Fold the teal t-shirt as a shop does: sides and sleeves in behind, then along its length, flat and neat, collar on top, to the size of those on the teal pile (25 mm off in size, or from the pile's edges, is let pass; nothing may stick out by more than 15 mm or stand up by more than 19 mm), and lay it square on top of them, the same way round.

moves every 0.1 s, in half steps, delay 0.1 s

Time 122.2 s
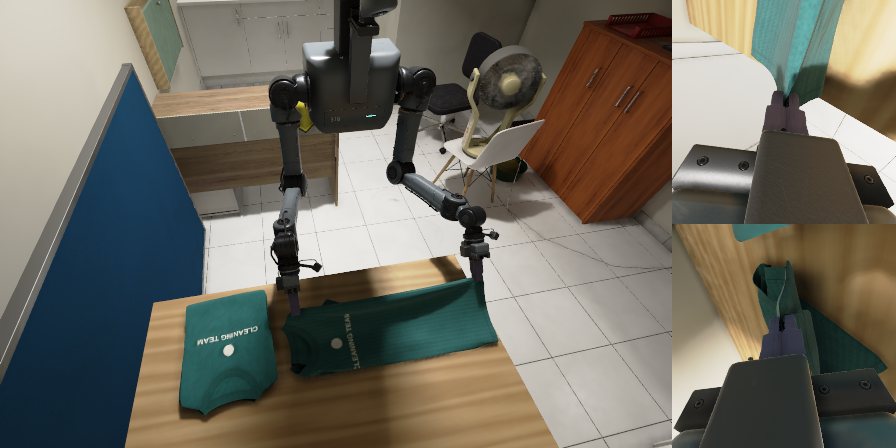C548 R468737366513573433486568572004e460712492 L622737397513573433487568572004e568710510

R495520524 L497520523e491508524
R495520524 L495522524e497510525
R496518521 L496520521498500500500e502510530
R497518523 L497518523e497508527
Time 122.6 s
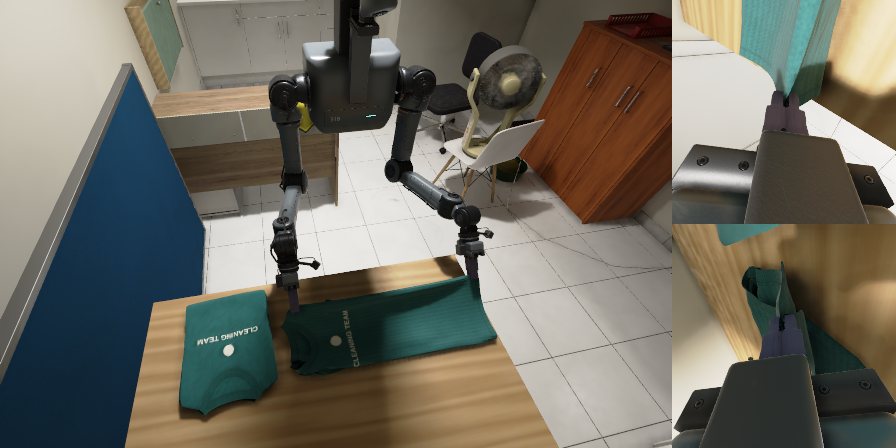C548 R467742372513573432487569571004e461714498 L621742402513572432487569571004e567712516

R497520523498502500500 L497518523e493506524
R495520524 L495520524e498508529
R495520524 L495520524e505510534
R497520525 L495520524498500498500e500508531
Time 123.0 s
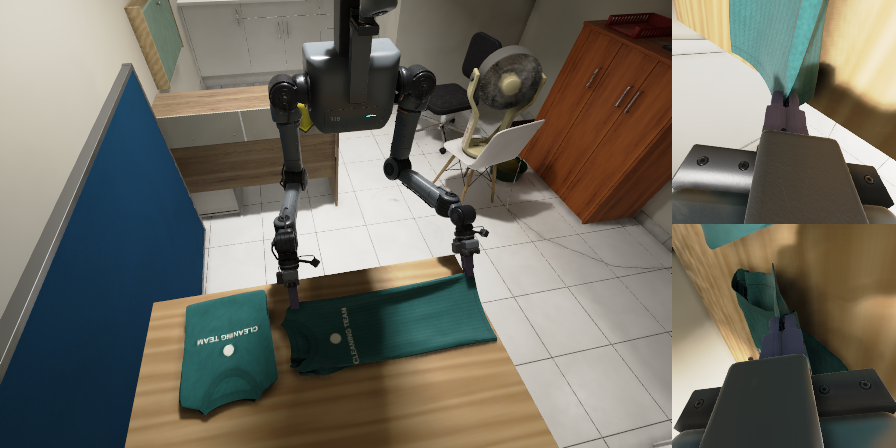C548 R466746377512572432487569571004e460715504 L620746407513572432487570571004e567714522

R497520525 L495520524
R495518524498500498500 L495518524
R497516523 L495518524e500504529
R497518525 L495518526498500500500e509506535
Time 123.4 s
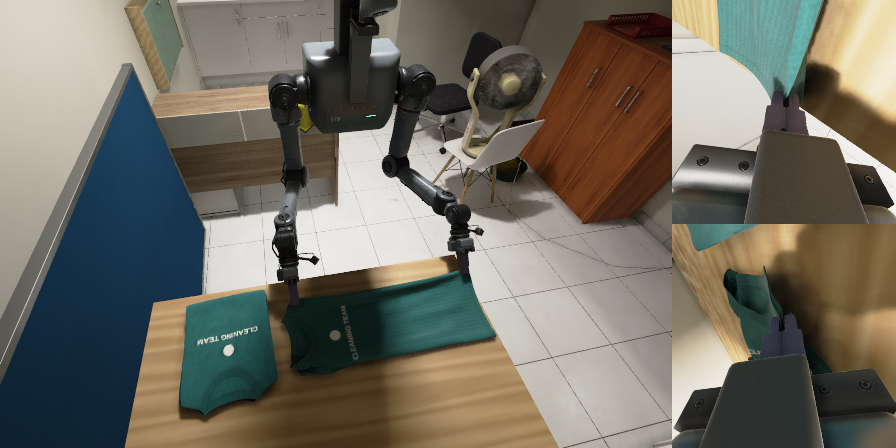C548 R465750382513571431488570570004e460716510 L619750413513571431487570570004e566715528

R497518525 L495518526e504506532
R497518527 L495516526e495502524
R495514526 L493514524
R497514523 L495514524
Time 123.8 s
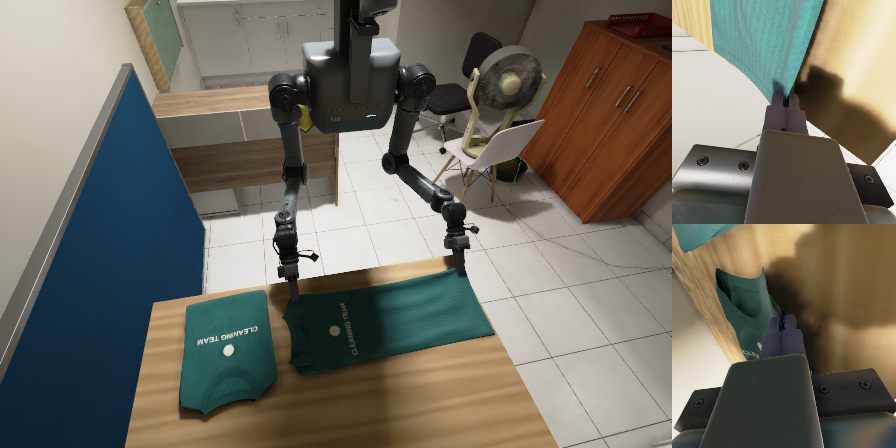C548 R465754388513571431488570570004e460717516 L618754418513571430487571569004e566716535

R497514523 L495514524
R498510521 L496512521
R498508519 L496510519e504502522
R497508515 L497506513e513504524
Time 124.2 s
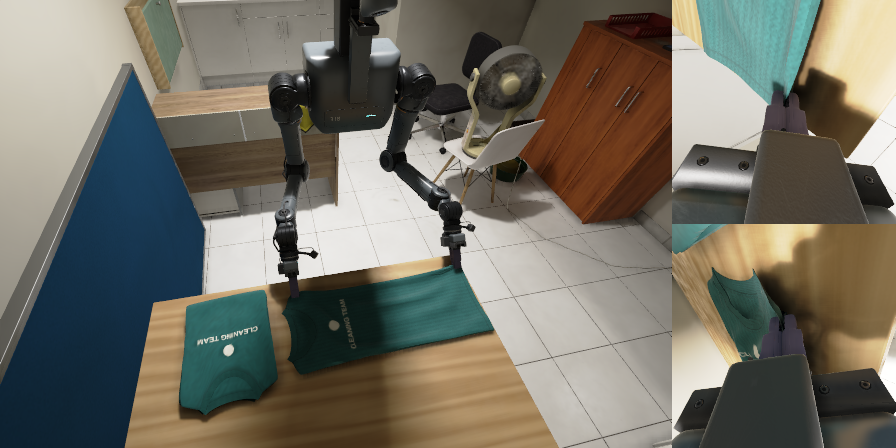C548 R464757393513571431488570570004e460717521 L616757423513571430487571570004e565716539

R498506511 L498504511e514502518
R499502506 L498504509
R499502504 L499502504
hold
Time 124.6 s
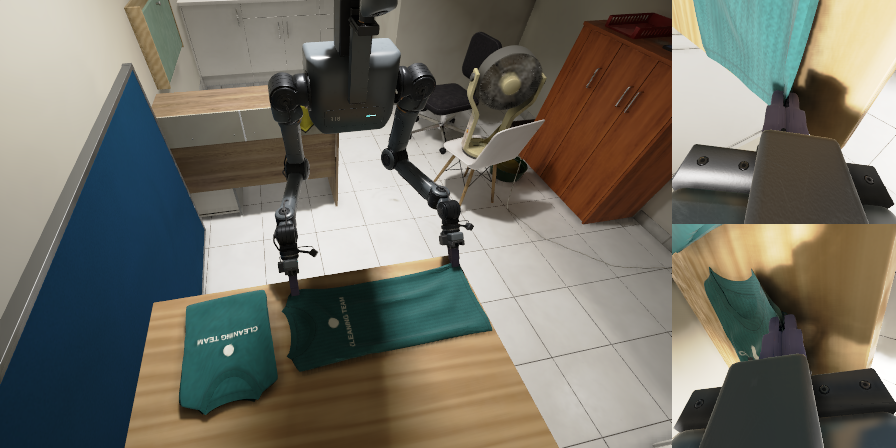C548 R464758395513571431488570570004e460717523 L616758426513571430487571569004e567717543

R500500502
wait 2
R498500502 L499502504
R499500506498500500500 L497502507
R500502510 L496500511
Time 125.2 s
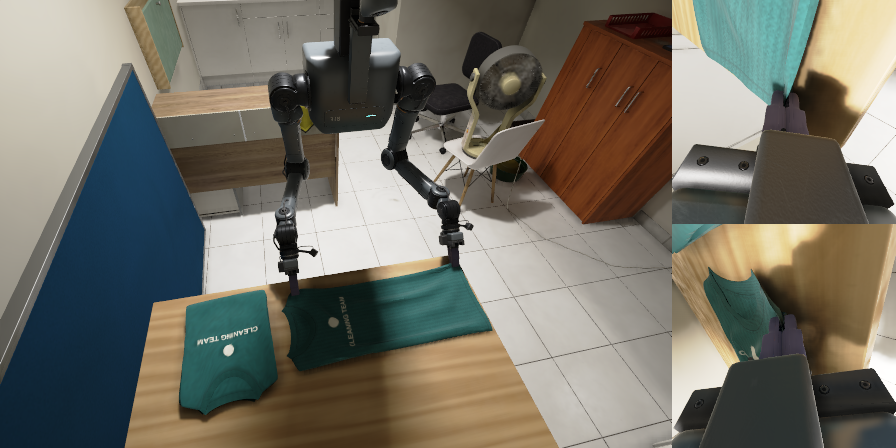C548 R464758396513571431488570570004e460717524 L616758426513571430487571569004e566717544

R498502513 L497500513498500500500
R499502515498500500500 L497502513
R498502513 L496502511498500498500
R500500510498500498500 L496502511
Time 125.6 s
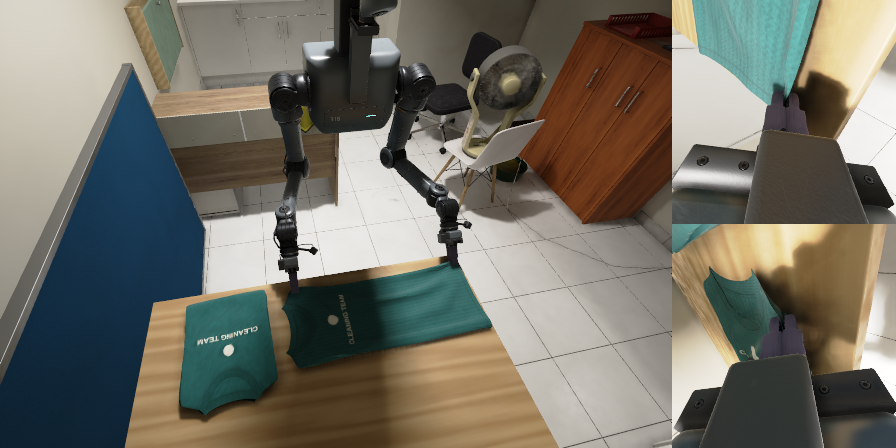C548 R464758398513570430487571569004e460717527 L615758428513570430487571569004e565717546

R500500508 L498502509
hold
L500498500
hold
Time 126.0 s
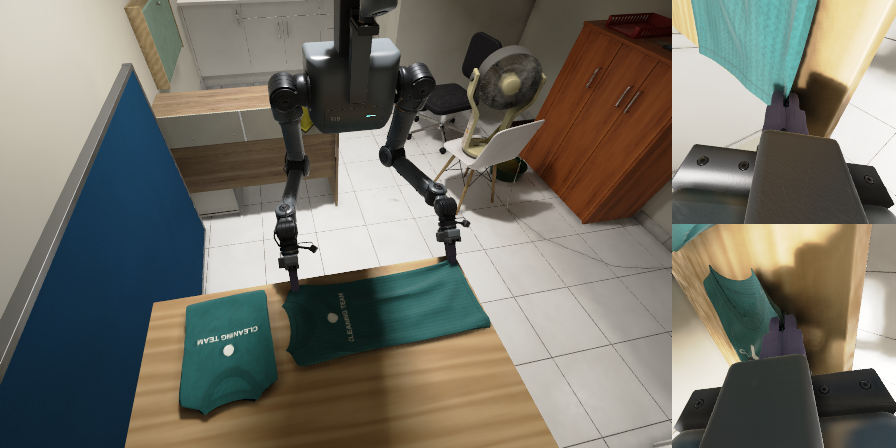C548 R464758400513570429488572569004e461717529 L615758430514570429488572568004e565716548

hold
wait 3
R500500500500500500526 L500500500500500500526
hold
R500498500
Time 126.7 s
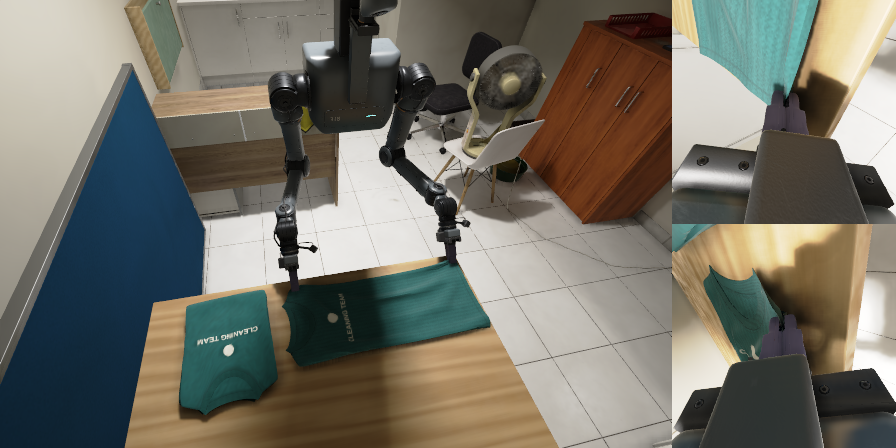C548 R464758400513570430488572569004e461717529 L615758430514570430488572569004e565716548

L500498500
hold
hold
hold
R499498504 L499500504
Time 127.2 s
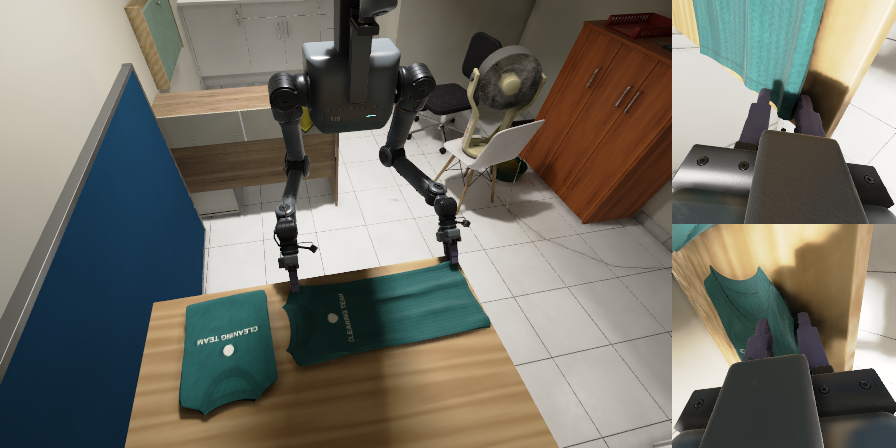C548 R464758400513570429488572569030e461717529 L615758430514570429488572568030e565716548

R498496511 L498496511
R496492519 L498490519
R495484526 L495486526e497498525
R495478526 L495480527e511498534
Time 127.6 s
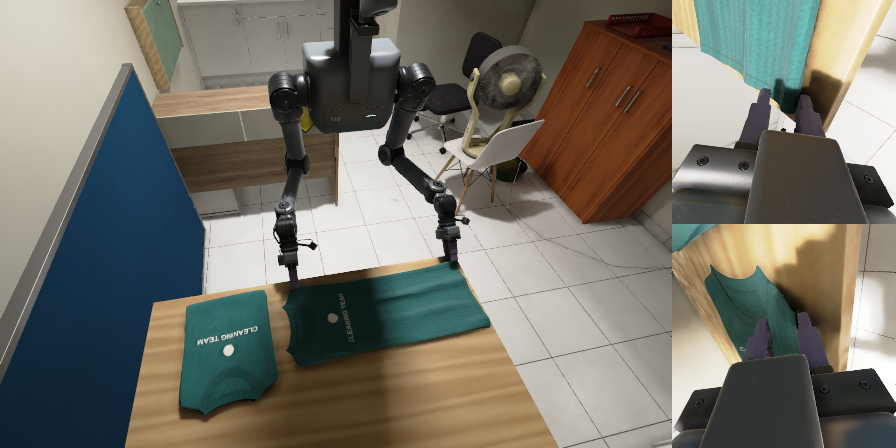C548 R463756403513570429488572569030e461717531 L614756433514570430488572568030e564716550

R497474523500498500506 L495476526500500500506e512498530
R498472519e495498517 L496472519
R497470515500500500512 L495470513500500500513
R497468513 L496468511
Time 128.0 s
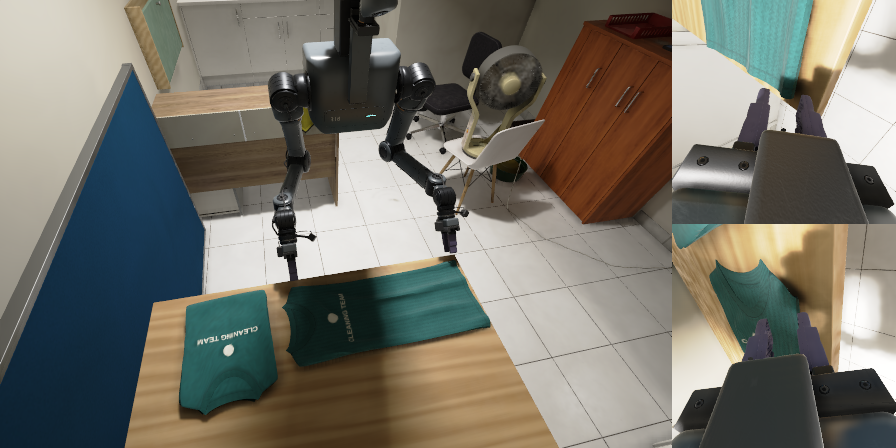C548 R462750408513570430487572569030e461716536 L613751438514570429488572568039e565716556

R498468511500500500512 L500466512500500500505
R498466509 L500464510
R499464506 L497464507
R498470502 L498472502
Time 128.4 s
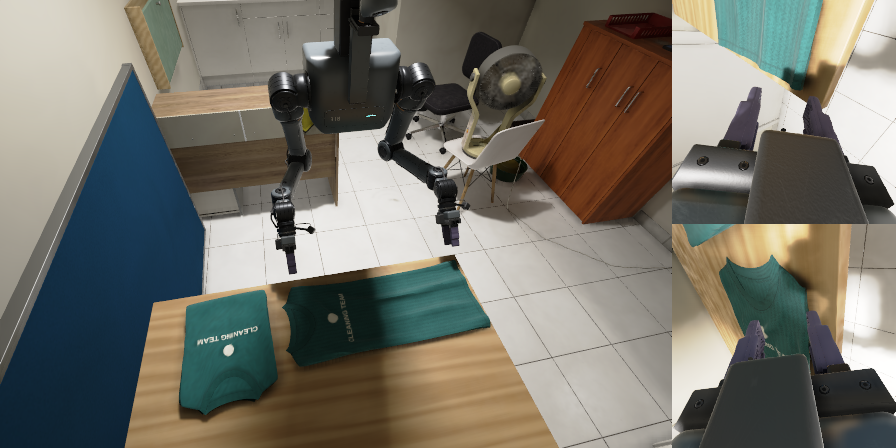C548 R462743410513570430488572569048e462716537 L613743440514570429488572568048e564715558

R498478500 L500480500
R500488500 L500488500
L500496500500500500503
hold
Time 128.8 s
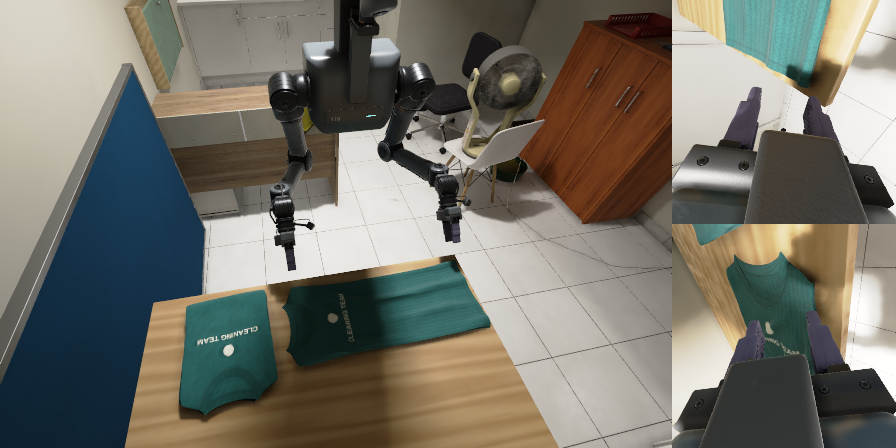C548 R462739411513570430487572569048e463716537 L613739441514570429488572568048e564715557

hold
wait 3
B500501498
B499503489
L500500500 B499507474
